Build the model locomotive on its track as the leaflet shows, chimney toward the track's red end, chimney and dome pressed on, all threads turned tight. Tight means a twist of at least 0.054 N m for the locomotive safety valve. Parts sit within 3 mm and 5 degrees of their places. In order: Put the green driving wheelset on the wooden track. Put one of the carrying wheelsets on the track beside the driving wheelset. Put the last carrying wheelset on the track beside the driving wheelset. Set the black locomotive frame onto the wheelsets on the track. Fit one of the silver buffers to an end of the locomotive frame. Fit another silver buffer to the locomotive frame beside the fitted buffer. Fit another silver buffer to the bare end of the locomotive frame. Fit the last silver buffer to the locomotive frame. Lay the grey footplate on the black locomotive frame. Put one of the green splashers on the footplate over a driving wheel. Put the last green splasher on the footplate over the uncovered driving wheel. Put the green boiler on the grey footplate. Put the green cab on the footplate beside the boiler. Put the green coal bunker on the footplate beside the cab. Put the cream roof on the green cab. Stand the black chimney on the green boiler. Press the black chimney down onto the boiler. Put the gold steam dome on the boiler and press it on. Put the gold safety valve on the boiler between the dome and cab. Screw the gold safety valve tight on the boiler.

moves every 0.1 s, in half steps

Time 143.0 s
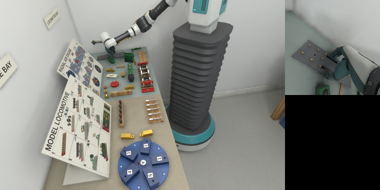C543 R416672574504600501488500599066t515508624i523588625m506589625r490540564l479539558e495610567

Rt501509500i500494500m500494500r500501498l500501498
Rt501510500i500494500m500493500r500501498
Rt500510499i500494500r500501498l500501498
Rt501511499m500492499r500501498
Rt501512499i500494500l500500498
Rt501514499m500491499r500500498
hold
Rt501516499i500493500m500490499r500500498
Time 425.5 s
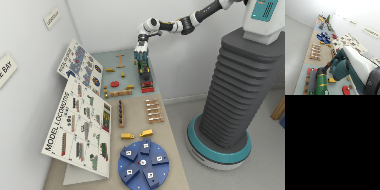C543 R494634463501594466478467408000t521544580i517549625m506544575r490540566l478539560e568607535

R503512500
R503512500i500499500
hold
Ri500498499
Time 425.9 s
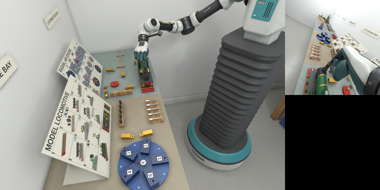C543 R494634463501594465478466409000t521544580i517551625m506544575r490540566l478539560e568607535

Ri500497499
Ri500498499
Ri500496499
hold
R503502500i501495499
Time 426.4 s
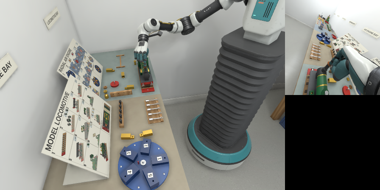C543 R494634463501594465478466409000t521544580i517550625m506544575r490540566l478539560e568607535

R503484500i501495498
R502472497
R502466497i500499500
R504472498i499502501
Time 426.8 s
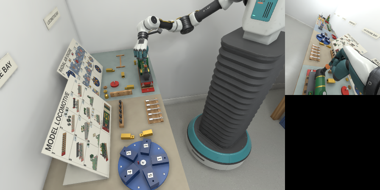C543 R494630463501594466477467408000t521544580i518546624m506544575r490540566l478539560e567606536

hold
hold
R501496498i500501500
hold
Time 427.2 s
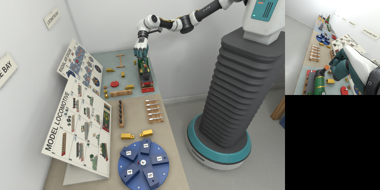C543 R494629463501594466477467408000t521544580i517547624m506544575r490540566l478539560e567606536

hold
Ri500502501
R503500500i500502501
R503510500
R501518498
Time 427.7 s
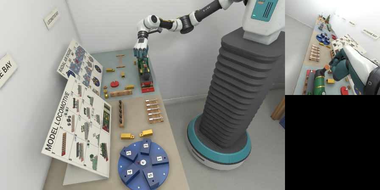C543 R494630463501594466477467408000t521544580i518547624m506544575r490540566l478539560e567606536

R501520498
R501514498
R503510500
R503504500
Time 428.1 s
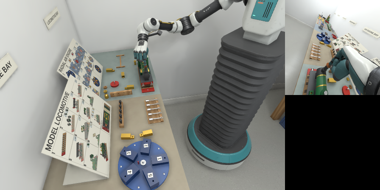C543 R493634463501594466477467408000t521544580i518548625m506544575r490540566l478539560e568607535

hold
R504500498i499500500
hold
hold
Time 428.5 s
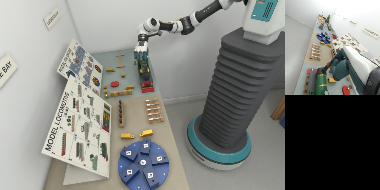C543 R494634463501594466477467408000t521544580i517548625m506544575r490540566l478539560e568607535

R503500500
R503502502
R505506504
R503510505
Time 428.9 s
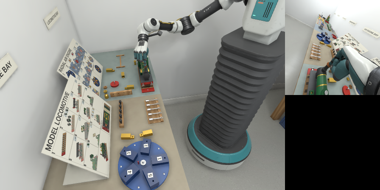C543 R494634463501594466477467408000t521544580i517549625m506544575r490540566l478539560e568607535

R503512505
hold
Ri500496499
hold
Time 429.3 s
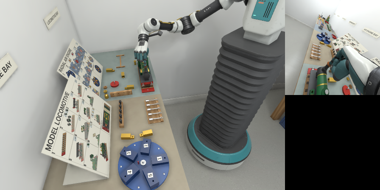C543 R494634464501594465478466409000t521544580i517551626m506544575r490540566l478539560e568607536

Ri501495498
Ri501494498
Ri501494498
Ri501491497
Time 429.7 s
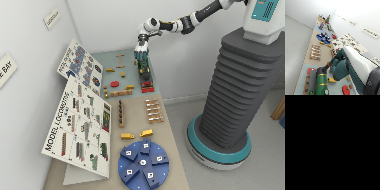C543 R494634464501594465478466409000t521544580i517551626m506544575r490540566l478539560e568607536

R503514502
R505516504i501493498
R505520507i501493497
R504522508
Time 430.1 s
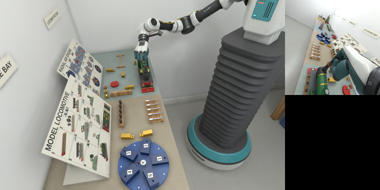C543 R494634464500594465478466409000t521544580i517550625m506544575r490540566l478539560e568607537

Ri501493498
hold
hold
R503520505
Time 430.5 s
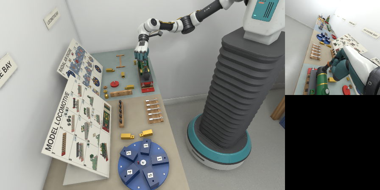C543 R494634464500593464478465409000t521544580i517551625m506544575r490540566l478539560e569607537

Ri501491497
hold
Ri502490496
Ri502489496
R501510498i502487495
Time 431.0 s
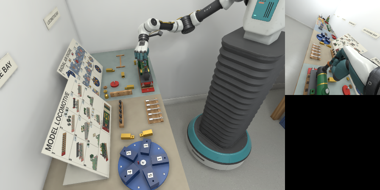C543 R494634465500593464478465409000t521544580i517552626m506544575r490540566l478539560e569607537

R499500492i502489496
R499486489i502488496
R501474493i502488495
R503466492i500498499
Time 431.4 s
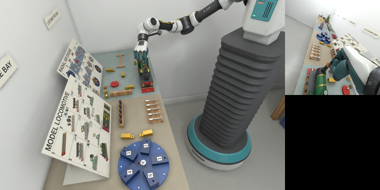C543 R493633463501594466477467408000t521544580i518541622m506544575r490540566l478539560e568607536

R505466497i500502501
R504476498i499504502
Ri499504502
Ri499504501
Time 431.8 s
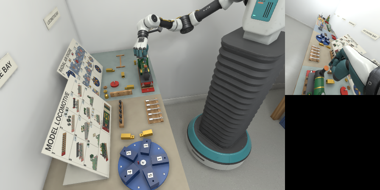C543 R494628463501594466477467408000t521544580i518545624m506544575r490540566l478539560e567605536

hold
Ri500502501
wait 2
Rt500501502i499504501
Rt499499517i498518504
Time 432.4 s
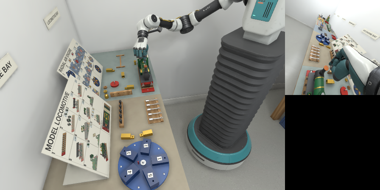C543 R494628463501594466477467408000t521544581i518547624m506544575r490540566l478539560e567605536

Rt497482538i497539504
Rt494454541i497549501l501500500
Rt495449526i499544496
hold
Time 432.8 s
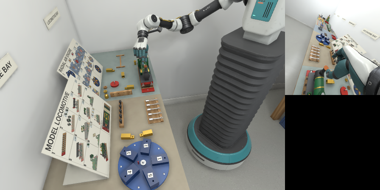C543 R494628463501594466477467408045t516507625i515593627m506544575r490540566l478539560e567605536

Rt499481498i500513496
hold
Ri500505498
Rt500498500
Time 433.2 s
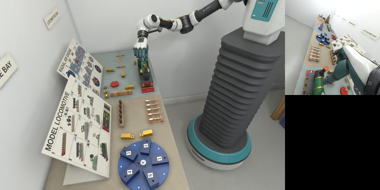C543 R494628463501594466477467408068t515489623i515601625m506544575r490540566l478539560e567605536

hold
hold
hold
R504488498t500512501i500489500
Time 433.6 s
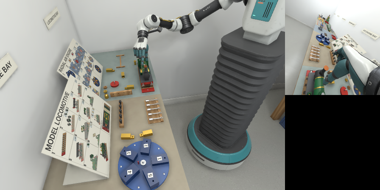C543 R494628463501594466477467408069t515488623i515601625m506544575r490540566l478539560e567606536

R504480498t500513501
R503478500t500512501
R503482500t500511500i500491500
R501486498t500512500i500488500
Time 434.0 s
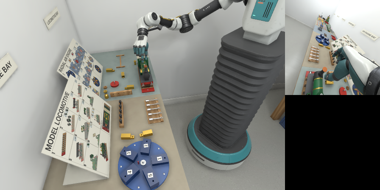C543 R494625463501594466477467408046t515504625i515587626m506544575r490540566l478539560e566604537

Rt500511500i500488500
Rt500511500i500491500
R504498498t500508500i500495500
Rt501513498i502485497m500500499r500500499l501501499
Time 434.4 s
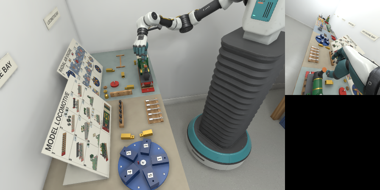C543 R494625463501594466477467408027t515517625i515575626m506544574r490540566l478539560e566604536

Rt500502500i500499500m501500500r500501500l501500500
Rt501513498i501486497m500500499r500500499l500500499
Rt500497501i499507501m500500501r500500501l500500501 B503498503
B510492513
